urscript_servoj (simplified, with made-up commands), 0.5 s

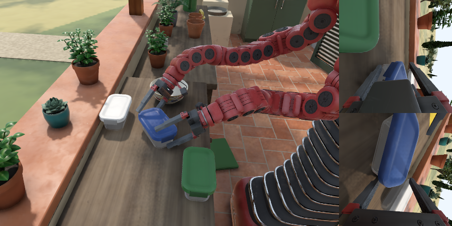R joints 23 22 -27 7 3 -19 59, 780 145 54, 52 58 -63, 40 49 77, 80. L joints 16 4 -30 31 -36 -22 54, 692 272 58, 86 21 -46, 45 9 89, 80. Torso joints 667. Camera 638 890 632, 5 -80 -60, -100 -9 3
right: servoj([0.3957, 0.3761, -0.4639, 0.1261, 0.0472, -0.3285, 1.0264])
right: rq_move(0)
left: servoj([0.2854, 0.0746, -0.5192, 0.5429, -0.6328, -0.3763, 0.9429])
left: rq_move(0)
set_torso([0.667])

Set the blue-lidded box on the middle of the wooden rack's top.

right: servoj([0.3786, 0.3437, -0.5079, 0.1887, -0.1394, -0.3822, 1.1428])
left: servoj([0.3081, 0.1048, -0.5082, 0.5604, -0.5648, -0.4424, 0.8695])
